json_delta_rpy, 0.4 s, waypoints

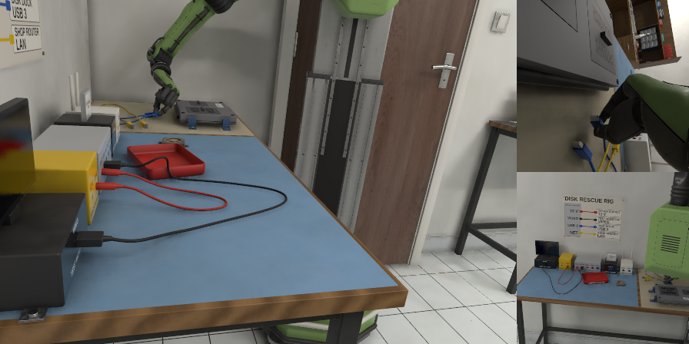R 130 -596 27, 56 -26 -78, 48 88 5, 0, tips 15 39 124, 17 58 125, 7 44 65, -10 41 58. Base. Camera 1301 -195 268, -94 -5 -33, -9 99 10

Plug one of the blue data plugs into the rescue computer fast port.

{"arm": {"position": {"x": 6.8, "y": 3.4, "z": 37.9}, "rotation": {"roll": 6.2, "pitch": -0.9, "yaw": 5.2}, "thumb": {"thumb_x": 3.0, "thumb_y": 16.0, "thumb_z": -6.0}, "index": {"index_x": 2.3, "index_y": -16.3, "index_z": -6.2}, "middle": {"middle_x": 0.0, "middle_y": 1.0, "middle_z": -2.5}, "ring": {"ring_x": -1.0, "ring_y": 1.4, "ring_z": -1.9}}}
